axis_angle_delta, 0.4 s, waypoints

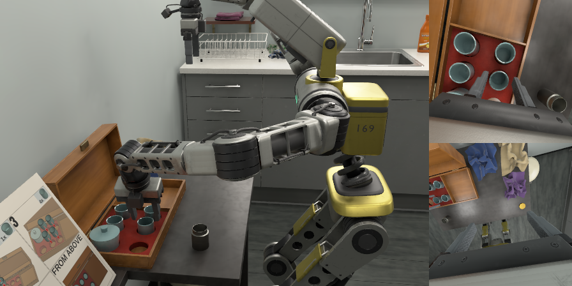R 439 -157 1181, 0 0 -100, 0 -100 0, 110. L 503 264 846, 0 -31 -95, -100 0 0, 52. Base. Camera 178 1212 1452, 13 -91 -38, -99 -13 -3

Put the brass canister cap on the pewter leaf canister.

right position: 0.0 0.0 0.0
left position: -2.0 -5.6 2.0; rotation: -0.72 -0.02 0.70 2.0; gripper: 5.4
base: 0.0 0.0 0.0
